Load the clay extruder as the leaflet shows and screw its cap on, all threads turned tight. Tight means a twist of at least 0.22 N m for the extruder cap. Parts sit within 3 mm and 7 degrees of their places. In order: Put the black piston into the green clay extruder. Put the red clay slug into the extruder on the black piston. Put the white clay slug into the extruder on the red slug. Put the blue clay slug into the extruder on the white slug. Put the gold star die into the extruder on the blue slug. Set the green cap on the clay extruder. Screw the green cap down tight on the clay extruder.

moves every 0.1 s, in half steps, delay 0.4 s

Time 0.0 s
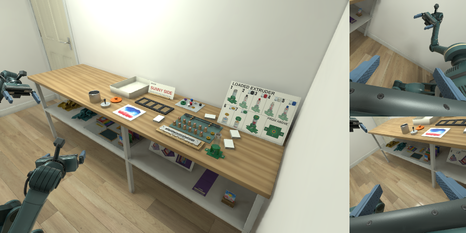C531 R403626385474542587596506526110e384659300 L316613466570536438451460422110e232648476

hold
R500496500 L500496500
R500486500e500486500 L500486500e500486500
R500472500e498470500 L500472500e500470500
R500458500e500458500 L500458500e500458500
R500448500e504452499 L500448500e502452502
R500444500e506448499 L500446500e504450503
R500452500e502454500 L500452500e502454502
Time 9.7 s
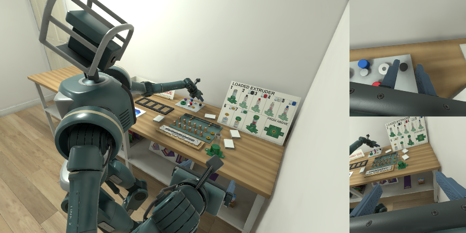C531 R529593336544542580586506449110e455626291 L560658583554575539558500419034e463618529

L503522506
L500518502
L500514502
L500510500
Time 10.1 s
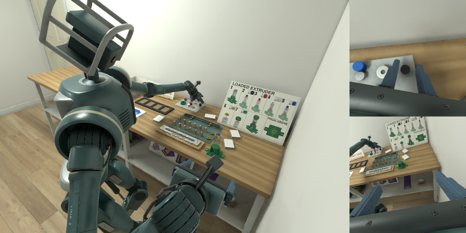C531 R529593336544542580586506449110e455626291 L562664586554575539558500419034e466618527

hold
L500500500
L500500500500500500484
hold
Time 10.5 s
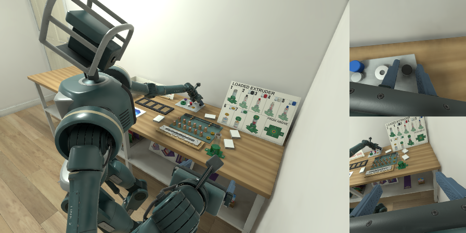C531 R529593336544542580586506449110e455626291 L562667586554575539558500419034e468619526

L500500500
hold
hold
hold
L500484500
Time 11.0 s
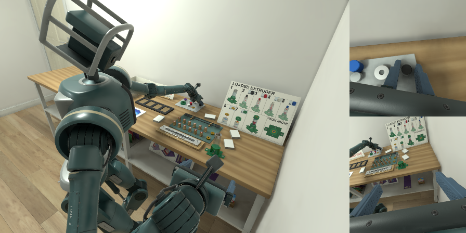C531 R529593336544542580586506449110e455626291 L562668586554575539558500419021e468619526

L499464496
L500446482500502500500
L501438462500504500500
L503446431500508500500
L504462407500510500500
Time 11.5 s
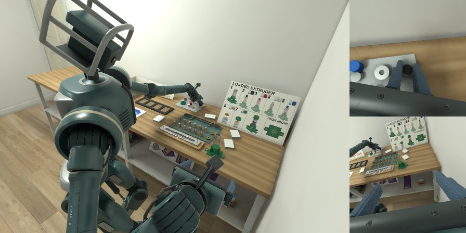C531 R529593336544542580586506449110e455626291 L562667586554575539558500419021e468618526

L504474395500512500500
L504476393498512500500
L504478395498512500500e491518495
L504478391498512500500
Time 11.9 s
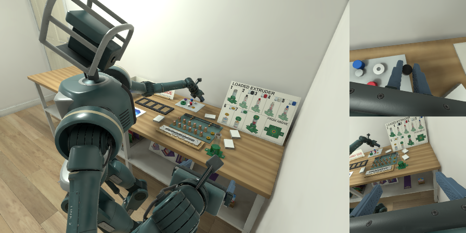C531 R529593336544542580586506449110e455626291 L562654575556574537555500416021e460619530

L506476392500512500500
L504474391500512500500
L504474393500512500500
L504474393498512500500
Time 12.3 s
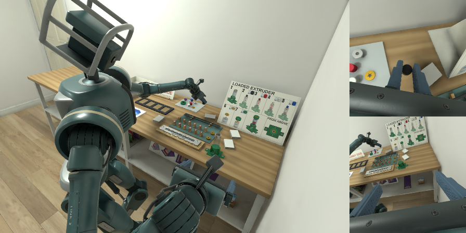C531 R529593336544542580586506449110e455626291 L563649555558575533549500413021e457621530

L506474392498512500500
L504476395500512500500
L504474393500512500500
L504474395500512500500
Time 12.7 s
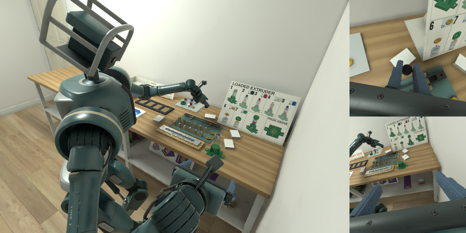C531 R529593336544542580586506449110e455626290 L564644532561574528541500409021e459624528

L504474391500512500500
L504476393500512500500
L504474393498512500500e546494464
L504474393498512500500e546480470
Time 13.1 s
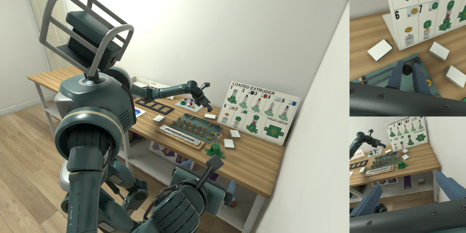C531 R529593336544542580586506449110e455626290 L565638507563574521532500405021e468626521

L504478393500512500500e547470476
L502484397500512500500e547466476
L501494403500512500500e543472472
L503502413500510500500e534486467
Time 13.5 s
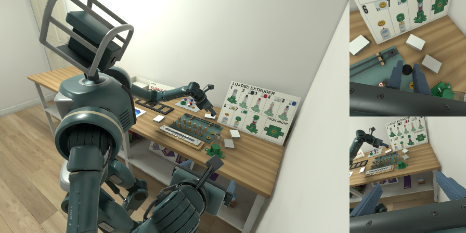C531 R529593336544542580586506449110e455626290 L566633487564575516525500403021e475626515

L503512419498510500500e530486470
L503514429498508500500e525488473
L501512449500506500500e515496478
L500510466
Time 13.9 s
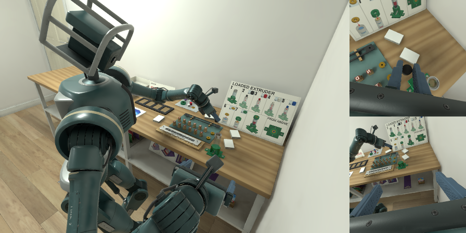C531 R529593336544542580586506449110e455626291 L566630463566575511515500401021e487619507

L500506484500502500500
L499502496
hold
hold
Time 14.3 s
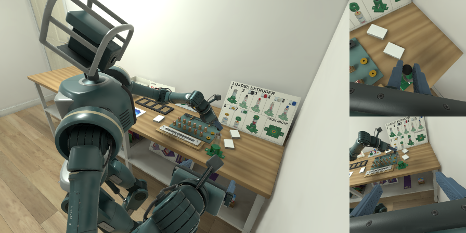C531 R529593336544542580586506449110e455626291 L567632450566575507511500401021e490618503

hold
L498510498
L496520497
L497522496
L498518498
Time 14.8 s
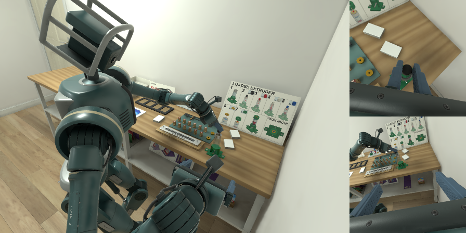C531 R529593336544542580586506449110e455626291 L567633448566575507510500400021e491618502

L500514500
L500512500
L500508500
L500504500500500500513
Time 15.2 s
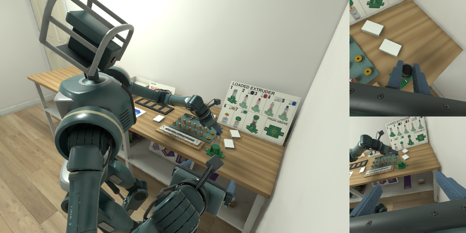C531 R529593336544542580586506449110e455626291 L566636448566575507510500400021e490619502

hold
hold
hold
hold
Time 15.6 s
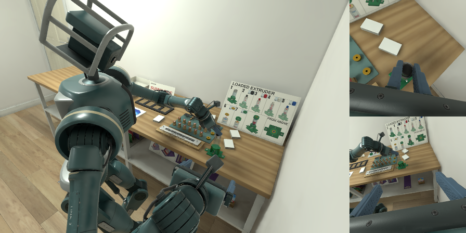C531 R529593336544542580586506449110e455626291 L566639447566575507510500401021e489621502

hold
L498484502
L497470510
L495468537500498500500
L491476568500494502500
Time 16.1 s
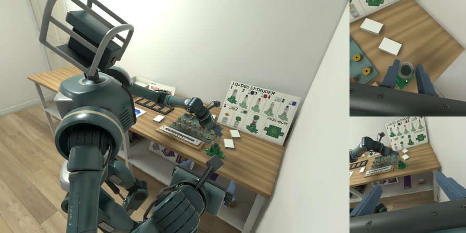C531 R529593336544542580586506449110e455626291 L566639447566575507510500401034e489621502

L487490588498492502500
L485504599498490502500
L484516605500490502500
L484520605500490502500
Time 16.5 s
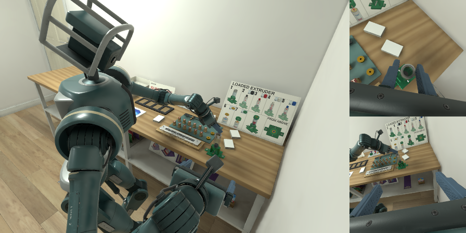C531 R529593336544542580586506449110e455626291 L566634451566575507511500401034e489619504

L485522603500492502500
L483522603500492502500
L484522605498490502500
L484522605498490502500
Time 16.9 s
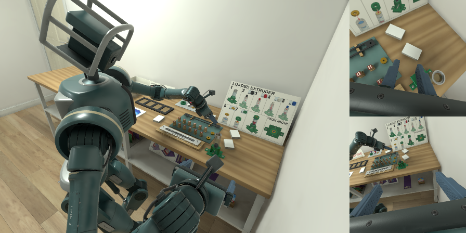C531 R529593336544542580586506449110e455626291 L562634471564576511517500401034e480618517

L483522603500490502500
L483522603500490502500
L484522605500490502500
L484522605500492502500
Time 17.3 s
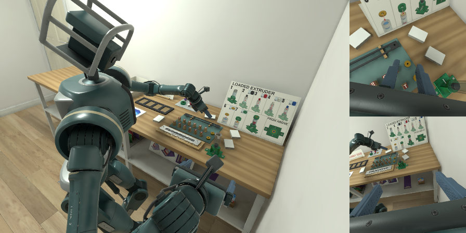C531 R529593336544542580586506449110e455626291 L559638493563577515523500403034e467616528

L484522605500490500500
L483522603500490502500
L483522603500490502500
L484522605498490502500
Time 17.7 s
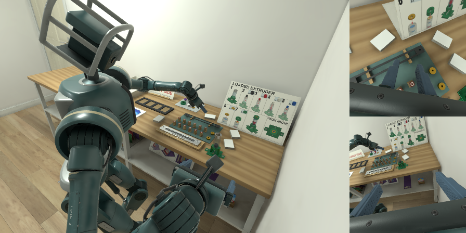C531 R529593336544542580586506449110e455626291 L555643515560577519530500405034e455612536

L483522603498490502500
L483520603500492502500
L481522603500492502500
L482522605500490502500
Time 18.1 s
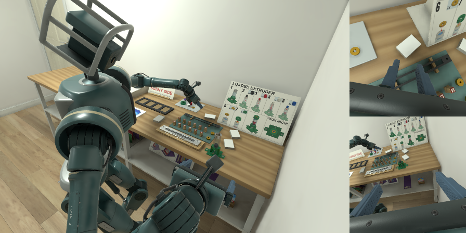C531 R529593336544542580586506449110e455626291 L552647537558578523537500407034e447608540

L483522603500490502500
L485520599500490502500
L485518589500492500500
L488514574500494500500
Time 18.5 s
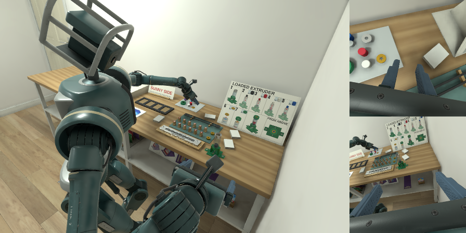C531 R529593336544542580586506449110e455626291 L548652559556579526543500410034e443606542

L491510554502494502500
L496506533
L498504514
hold
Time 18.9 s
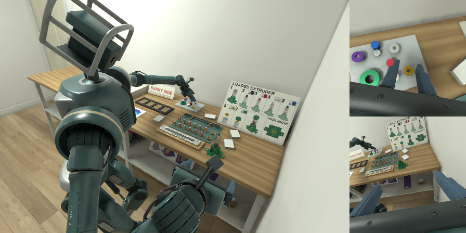C531 R529593336544542580586506449110e455626291 L545656580553580529548499412034e444606541

L500500500
hold
L500502500
L500516500
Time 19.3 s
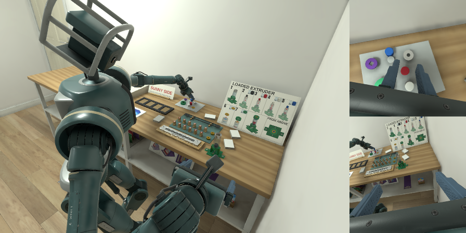C531 R529593336544542580586506449110e455626291 L543658588552580531551500414034e447607540

L500530500
L500534498
L500532498
L500524500
L500520500
